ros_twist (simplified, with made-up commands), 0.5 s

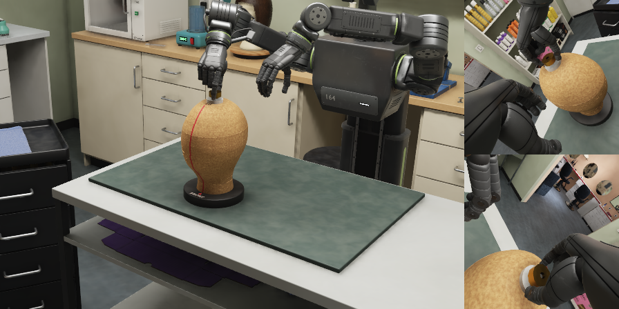R 671 -102 1152, 2 -3 -100, 90 43 1, 19, tips 13 20 105, 12 66 106, 5 38 58, -9 35 52, -18 34 47. L 594 18 1164, 0 0 -100, -87 50 0, 45, tips 13 -10 104, 18 -68 105, 3 -68 106, -11 -69 102, -23 -70 91. Base. Camera 1912 843 1591, -76 -54 -36, -59 81 2

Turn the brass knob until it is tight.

right_twist: {linear: {x: 0.000, y: 0.000, z: 0.000}, angular: {x: 0.00, y: 0.00, z: 0.00}}
right_gripper: {position: 0.002}
right_thumb: {thumb_x: -0.022, thumb_y: 0.028, thumb_z: -0.002}
right_index: {index_x: 0.024, index_y: -0.028, index_z: -0.002}
right_middle: {middle_x: 0.000, middle_y: 0.000, middle_z: 0.000}
right_ring: {ring_x: 0.000, ring_y: 0.000, ring_z: 0.000}
right_little: {little_x: 0.000, little_y: 0.000, little_z: 0.000}
left_twist: {linear: {x: 0.000, y: 0.000, z: 0.000}, angular: {x: 0.00, y: 0.00, z: 0.00}}
left_gripper: {position: 0.045}
left_thumb: {thumb_x: 0.000, thumb_y: 0.000, thumb_z: 0.000}
left_index: {index_x: 0.000, index_y: 0.000, index_z: 0.000}
left_middle: {middle_x: 0.000, middle_y: 0.000, middle_z: 0.000}
left_ring: {ring_x: 0.000, ring_y: 0.000, ring_z: 0.000}
left_little: {little_x: 0.000, little_y: 0.000, little_z: 0.000}
cmd_vel: {linear: {x: 0.000, y: 0.000}, angular: {z: 0.000}}
